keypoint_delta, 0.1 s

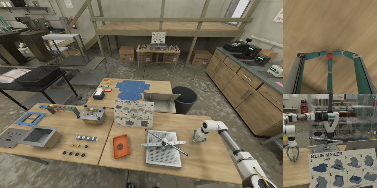R 523 970 365, 1 100 0, 6 0 -100, 32, tips 0 -22 200, 19 11 200, -19 11 200. Base. Camera 984, 0 68 73, 100 1 0

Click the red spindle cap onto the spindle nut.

R499503500500500504501500496t500500500i500500500m500500500 B500500500
